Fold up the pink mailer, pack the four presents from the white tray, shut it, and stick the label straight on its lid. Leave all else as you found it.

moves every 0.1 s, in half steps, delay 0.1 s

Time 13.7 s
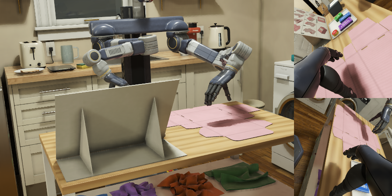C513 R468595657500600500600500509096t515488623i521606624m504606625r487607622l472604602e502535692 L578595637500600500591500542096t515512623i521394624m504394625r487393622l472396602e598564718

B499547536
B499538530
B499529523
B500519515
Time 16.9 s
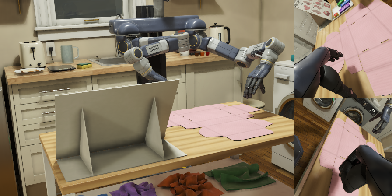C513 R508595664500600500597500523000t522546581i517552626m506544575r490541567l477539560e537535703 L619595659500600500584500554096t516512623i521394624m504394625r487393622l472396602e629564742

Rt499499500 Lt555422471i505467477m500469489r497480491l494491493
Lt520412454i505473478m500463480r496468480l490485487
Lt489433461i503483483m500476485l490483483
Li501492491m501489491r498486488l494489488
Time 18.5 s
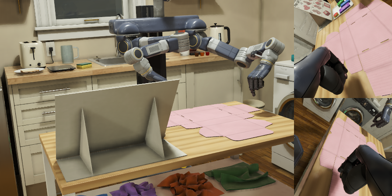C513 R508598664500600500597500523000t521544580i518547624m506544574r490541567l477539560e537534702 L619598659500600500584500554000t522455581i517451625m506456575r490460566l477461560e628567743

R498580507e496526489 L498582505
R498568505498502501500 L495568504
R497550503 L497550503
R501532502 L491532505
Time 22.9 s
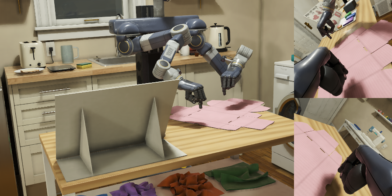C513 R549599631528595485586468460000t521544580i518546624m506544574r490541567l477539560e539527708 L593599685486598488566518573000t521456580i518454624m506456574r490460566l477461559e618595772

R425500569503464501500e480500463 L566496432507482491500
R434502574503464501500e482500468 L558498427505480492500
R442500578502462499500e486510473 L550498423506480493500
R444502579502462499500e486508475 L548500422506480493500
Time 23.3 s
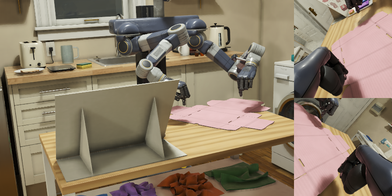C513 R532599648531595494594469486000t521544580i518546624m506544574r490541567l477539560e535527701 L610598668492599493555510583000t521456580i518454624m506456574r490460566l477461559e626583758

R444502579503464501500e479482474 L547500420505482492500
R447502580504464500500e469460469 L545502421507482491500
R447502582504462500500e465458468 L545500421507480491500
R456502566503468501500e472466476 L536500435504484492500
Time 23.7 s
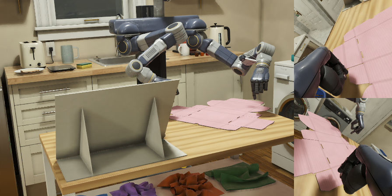C513 R522599662531595501595469508000t521544580i518546624m506544574r490541567l477539560e532523697 L620599653497600498545503589000t521456580i518454624m506456574r490460566l477461559e627574748

R477500534e485482489 L516500468500492496500
hold
R498500505 L499500503
L499500503
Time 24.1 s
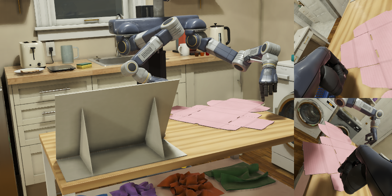C513 R517599671530595506593469521000t521544580i518546624m506544574r490541567l477539560e528518694 L625599644500600500538500592000t521456580i518454624m506456574r490460566l477461559e625568740

R498508501500498504500 L498510501494500502500
R502526499496498518500 L500528500483500506500
R506540500493500528500 L502540499474500510500
R508542504492500531500 L503544501471500513500
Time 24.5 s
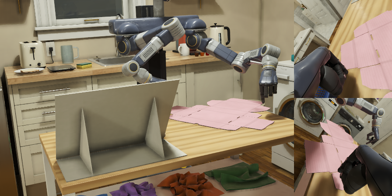C513 R517602671524597506594475522000t521544580i518546624m506544574r490541567l477539560e530520696 L625602644498600494538506592000t521456580i518454624m506456574r490460566l477461559e625572743

R505542502493500528500e530516540 L503544501473500512500
R504544500494500524500e523518532 L500544500478498508500
R502544499496500517500 L498544501485498506500
R498538501 L498540501493500503500
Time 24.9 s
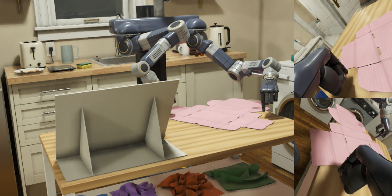C513 R518612671504600501597496522000t521544580i518546624m506544574r490541567l477539560e537523705 L626611643490596475536527589000t521456580i518454624m506456574r490460566l477461559e621585750

R503526501 L494528500
R514514503 L480512499
R523504504i499502501 L474500499
R527502503500500500500i499502501 L470500500
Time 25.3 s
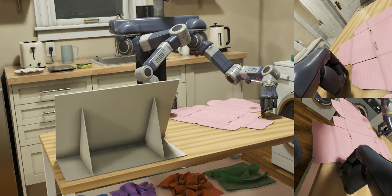C513 R519617671500600500597500522000t521543580i518543623m506544574r490541567l477539560e538527706 L624618642488595472536531588000t521456580i518454624m506456574r490460566l477461559e618588751

R515502488i499504501 L478500515502506499500i499498501e502504512
R492502460i499506502e485506467 L488500547507514495500e512502526
R474502437i498508503e473512444 L493500573511522494500
R471502430i498509503 L488500581511526496500
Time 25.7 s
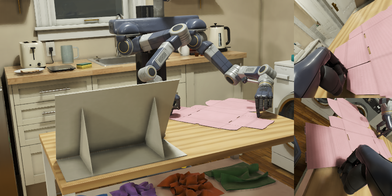C513 R521617666500600500597500522000t521543581i518543623m506544574r490541567l477539560e536528703 L620617649489596475542527586000t521456580i517451625m506456574r490460566l477461559e619590757

R476502430i498509503 L482500582511526496500
R485504431i499507502 L475500582512524493500i500501500
R491504431i498508502 L470502580512524493500i500501500
R496504433i499507502e470512460 L465502577511524494500e501508536
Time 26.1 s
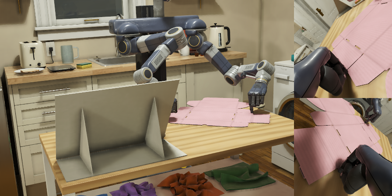C513 R517617651500600501597500522000t521544580i518545623m506544574r490541567l477539560e530532693 L616617667490598484558519579000t521456580i517453624m506456574r490460566l477461559e619593765

R501504435e472512466 L462502574510524492500i500499500
R507504440i498507503e474514469 L456502572510524492500
R512506442e475514473 L451502570510524492500
R518506444e475518473 L446502567510522492500i500499501
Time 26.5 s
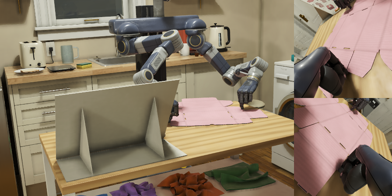C513 R518617639500600501597500522000t521544580i517547624m506544574r490541567l477539560e526533687 L609617681493599491571511570000t521456580i518454624m506456574r490460566l477461559e618595772

R523506447i498508502e476518475 L440502563510522492500i499498501
R526506450e477516479 L437502560510524492500i499498501
R521492460 L450488549508518493500i499497501
R507462474 L475458531505510496500i499495502
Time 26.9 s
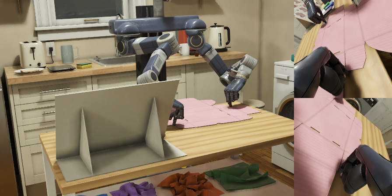C513 R523617628500600501597500522000t521544580i517546624m506544574r490541567l477539560e521536682 L598617695499600498582502558000t521456580i518456623m506456574r490460566l477461559e615599777

R498436484 L497434510500504500500i499496501
R496426491497500497500i500499500 L510428492i500498501
R497438493497500493500i500498499e490466497 L518440468495500504500i500501500
R502462493496500489500 L525464435489500506500
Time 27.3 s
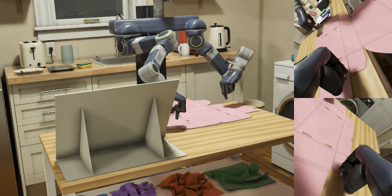C513 R525606623501600500597499522000t521544580i517550625m506544574r490541567l477539560e520532682 L596606698500600499584500554000t521456580i517451625m506456574r490460566l477461559e620595774

R505484492495500487500i500499500 L531482412487500505500
R506494493495500487500i500498500 L532492404487500505500
R506496493495498487500 L532496404485500506500e511466445
R507498495494498485500i500499500 L533500406485500506500
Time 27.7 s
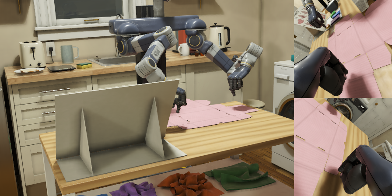C513 R526601621510599496597491523000t521544580i517548625m506544574r490541567l477539560e518528681 L602600681496600491584508553000t521456580i517453624m506456574r490460566l477461559e624587763

R505502496493500486500 L535502406484500504500
R504506494493500488500 L532506404484500504500
R505506496496500489500 L527506424486500503500
L514504463
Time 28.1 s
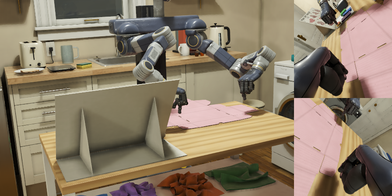C513 R528601619520598492596483524000t521544580i517547624m506544574r490541567l477539560e517528680 L610601659491598481584517551000t521456580i517453624m506456574r490460566l477461559e624580750

hold
L499498503
hold
hold
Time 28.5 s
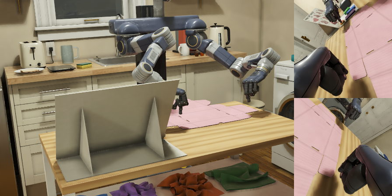C513 R529601619522597491595480524000t521544580i517547624m506544574r490541567l477539560e516529679 L612601654491597478584519551000t521456580i517453624m506456574r490460566l477461559e624578747

hold
R501500502 L499500503
hold
R500498504500498500500 L499500503
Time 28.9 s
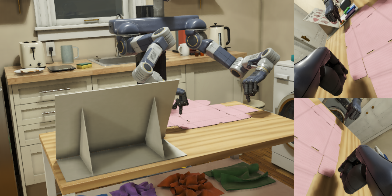C513 R529602619522597491595480524000t521544580i517547624m506544574r490541567l477539560e516529679 L612601654491597478584519551000t521456580i517453624m506456574r490460566l477461559e624579747

hold
R498500501
Ri500501500
Rt500501506i499508502
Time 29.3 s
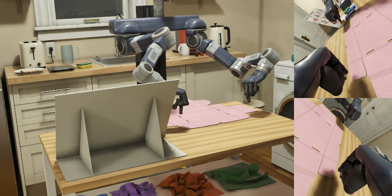C513 R529602619522597492595480525000t521544580i517547624m506544574r490541567l477539560e516529679 L612602654491597478584519551000t521456580i517453624m506456574r490460566l477461559e624579747

Rt498494527i497526505
Rt496470542i498544502l501500500
Rt495452535i499547497
Rt496451516i500533495l501500500
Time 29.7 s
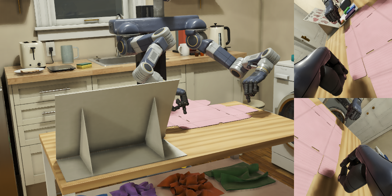C513 R529602619522597491595480525006t519537608i515572629m506544574r490541567l478539560e516529679 L612602654491597478584519551000t521456580i517453624m506456574r490460566l477461559e624579747

Rt498471502
Rt499487498
Rt500496499
hold
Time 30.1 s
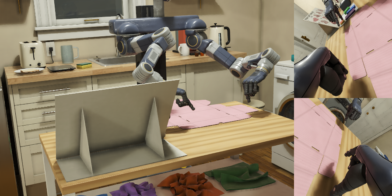C513 R529602619522597491595480525071t515489623i515605624m506544574r490541567l478539560e516529679 L612602654491597478584519551000t521456580i517453624m506456574r490460566l477461559e624579747

Lt500499505i499492502
Lt498506526i497475505
Lt495528542i496455503l501500500
Lt495551536i499453499
Lt496547518i500468497l501500500
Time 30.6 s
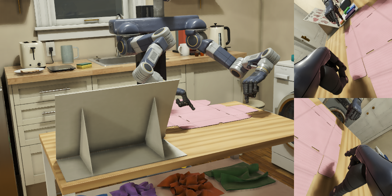C513 R529602619522597491595480525072t515488623i515605624m506544574r490541567l478539560e516529679 L612602654491597478584519551003t519462606i515431629m506456574r490460566l478461559e624579747

Lt498529502i501480496l501500500
Lt499512497
hold
Lt500503499
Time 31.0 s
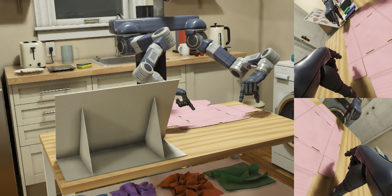C513 R529602619522597491595480525072t515488623i515605624m506544574r490541567l478539560e516529679 L612602654491597478584519551068t515509624i515396624m506456574r490460566l479461559e624579747

hold
hold
hold
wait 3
R504538505498502505500t500503501i500497501 L497538497502500495500t500492501i500503501
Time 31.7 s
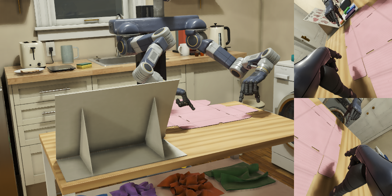C513 R529602619522597491595480525072t515488623i515605624m506544574r490541567l478539560e516529679 L612602654491597478584519551071t515512623i515396624m506456574r490460566l479461559e624579747

R511574507497504510500t500511501i500489501e512538504 L496574491505500492500t500484501i500512501
R510578505497504510500t500511501i500489501e507536502 L496578491505500492500t500485498i500512501
R506560504498504507500t500511500i500488497 L496558495t500488493i500511496
R501542504t500509496i500488489 L496542500501500497500t501488485i500510488e495506498
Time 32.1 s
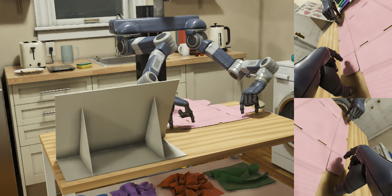C513 R531615620516598490596486523056t515498624i515594625m506544574r490541567l478539560e518535680 L612615652496598481585514551049t515496623i515408626m506456574r490460566l479461559e621581746

R500544504t500513490i501486483 L496538501t502488486i501512483
R503544501t502515486i501489486 L497530497t503488490i501510487
R507538502t504516486i501491493 Li501508493
Rt505512492i500497499 Li500503498
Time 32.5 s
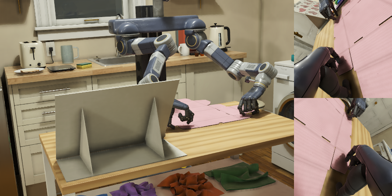C513 R531619620512598488597490522034t512511612i516577608m506544574r490541567l478539560e519537681 L611621653497598481585512551027t516482607i516423609m506456574r490460566l479461559e620582746

Rt503505497i500497500 Lt499500500
Rt502505499i500498499r500500499 Lt500495500i501505499m500500499r500500499l500500499
R500502504t503508499i501494498m500500498r500500498l501501498 L498500501t501489497i502511496m500500497r500500497l500500497
R500498504t503512497i502490496m500500497r500500497l501500497 L498498501t502482495i503517493l501500497
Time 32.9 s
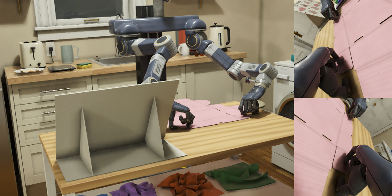C513 R531621620514598489597489522024t514519606i517572607m506544574r490541566l478539560e518539680 L611621653497598482585512552021t516478606i517428607m506456574r490460565l478461559e620583746

Rt503513497i502489496m500500497r500500497l501501497 Lt500503501i499497501m500500501r500500501l501500501
Rt501496502i499505502m500500502r500500501l500500502 Lt499510503i498491504l500500502
Rt500490503m500500502l500500502 Lt499515504l500500502
R498498501t500488503m500500502 Lt499508502l500500501
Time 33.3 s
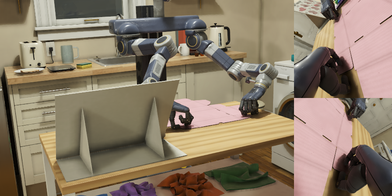C513 R531621620515598489597488522014t517527605i518567606m506544573r490541565l479539558e518539680 L611621652496598482585513552019t517477606i517429607m506456574r490460565l479461559e620583746

Rt500495501m500500501l500500501 L498498501t500503501
R501500502
R508502505 L488500496
R519502510t500499500 L476500494501500497500t500499500
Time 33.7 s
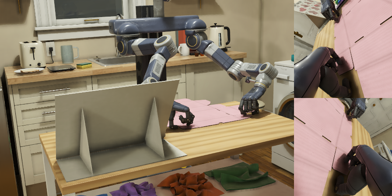C513 R531620620515598489597487522024t517520607i517573608m506544574r490541566l478539560e518538680 L611620652497598482585513552025t516481607i517427608m506456574r490460566l479461559e620583746

R526502512499500503500 L471500492
R526500512500500504500t500500501 L473498491503500497500
R518494508497502516500t500501501 L483492494508498486500t500499499
R515486507495502526500 L483486496513498478500t500496498
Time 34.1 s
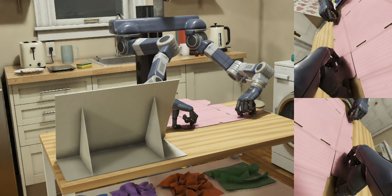C513 R535620622508599488598494521027t516517609i517573608m506544574r490541566l478539560e523538684 L607620651502599485585506553026t516483608i517427608m506456574r490460566l479461559e619582744

R515480505494502524500t501505498e532486533 L486478497513498478500
R513476506497502514500t501506497e519484521 L486474497508498486500t501494497
R514468508502500493500t501507496e497478499 L484466497496500506500t502493497
R516462509507496472500t501508496e481480484 L482460496486504525500t502493496
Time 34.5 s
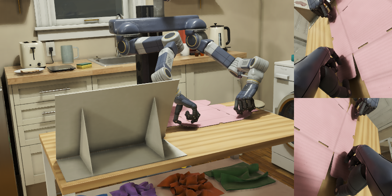C513 R536615622499599486598504520027t515516608i517573608m506544574r490541566l478539560e527534688 L606615650510599490584496554026t516483608i517427608m506456574r490460566l479461559e620578741

R524456512507494463500t502509496e477482479 L474458495482506530500t502492496
R534460517508494465500t502509496e481484484 L465462492482506530500
R548474518506496476500t502508497 L456476485488504519500t502495498
R554492518t503506498 L451492478496500508500t503497500
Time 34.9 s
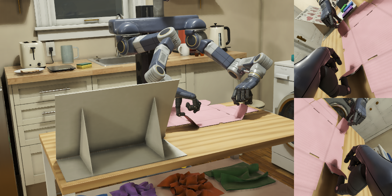C513 R540607624520597490596483523021t516522605i517573608m506544574r490541566l478539560e523530685 L601607648492597478585518550020t516476604i517427608m506456574r490460566l479461559e620580743

R556506519502502493500t502503500 L448504477498496505500
R551516517502508489500t502499502 L454516479495492508500t502502503
R542524514504514483500t500495504 L459524481492488514500t501505504
R538518509503518480500t499495503 L463520482489482517500t500506504e482538520
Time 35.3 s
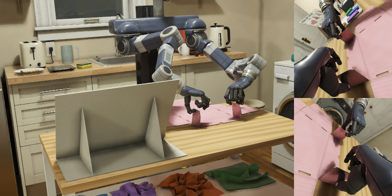C513 R552607628526596491595476519017t518526604i517573608m506544574r490541566l478539560e527529689 L591607644488596476582523552017t518474604i517427608m506456574r490460566l479461559e617581740

R532512511502522476500t499496503e514514514 L465510487484478519500t499504502e481540529
R529512515501524474500t499496502e519528516 L469514490482476520500t499503502e474548533
R523518511500522477500e520536520 L475518490485476518500
R519520506499520481500t499498501e518536519 L481520490489478515500
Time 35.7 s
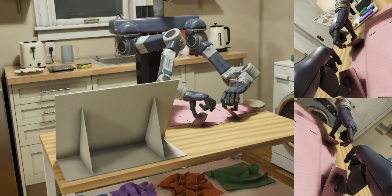C513 R559610630541590487591459503022t517521607i517573608m506544574r490541566l478539560e530532692 L584610640480591463568540561023t517479607i517427608m506456574r490460566l479461559e612591746

R514520503499516485500e511530511 L486520492489484511500
R510520505500510489500e504522505 L490518497492490507500
R505510502500506494500e503518501 L494508500t500500499
R501502502t500500499e500508500 L496504501498498501500
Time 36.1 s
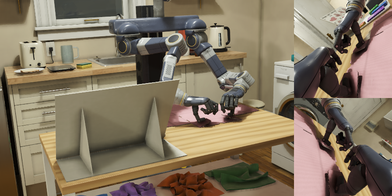C513 R563614630548586483587451494024t516520608i517573608m506544574r490541566l478539560e533538695 L582614638478586455558549565023t517480608i517427608m506456574r490460566l479461559e607598751

R499500503t501501499 Lt500500499
Rt501501499
hold
R498496501500498500500t501501499 L498496501499502498500t500499500
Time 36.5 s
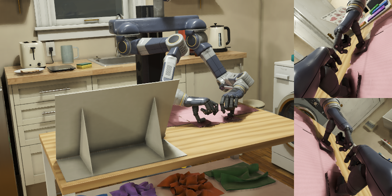C513 R563614630548586482587450493023t516520607i517573608m506544574r490541566l478539560e533539695 L582614638478586454558549565023t516480606i517427608m506456574r490460566l479461559e606598752

R494486500500494506500 L503486503504506494500
R487472499500490513500t501501500 L508474505510512492500
R485466499499486515500 L511466507511514489500
R482466496499484515500 L512464510510516488500
